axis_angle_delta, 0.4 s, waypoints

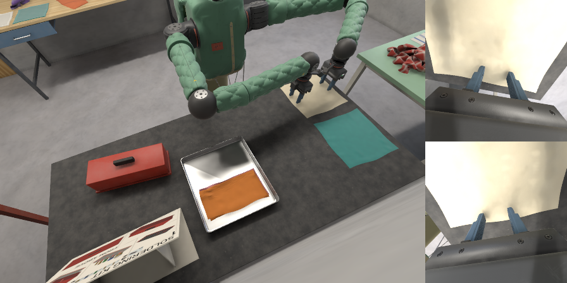R 591 208 20, 0 0 -100, 100 2 0, 49. L 585 403 19, 0 0 -100, -100 -2 1, 49. Base. Camera 1146 -420 805, -52 14 -84, 38 92 -8

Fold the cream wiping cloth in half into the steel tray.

right position: 0.0 -0.2 -0.1; rotation: 0.38 -0.92 0.13 0.2
left position: 0.1 -0.2 -0.1
base: 0.0 0.0 0.0
